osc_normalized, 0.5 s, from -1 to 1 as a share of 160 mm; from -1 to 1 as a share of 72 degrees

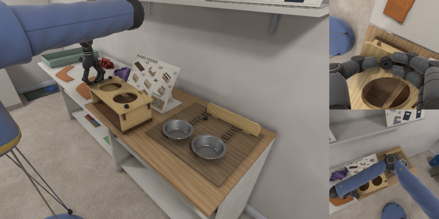R 696 199 154, 0 0 -100, 99 14 0, 25, tips 0 -25 159, 15 23 160, -15 23 159. Base. Camera 55 -794 685, 68 48 -56, 57 -82 0

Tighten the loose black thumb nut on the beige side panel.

[0.009, -0.015, 0.003, 0.000, -0.001, 0.689, 0.66, 0.000, 0.000, 0.000, 0.000, 0.000, 0.000, 0.000, 0.000, 0.000, 0.000, 0.000, 0.000]
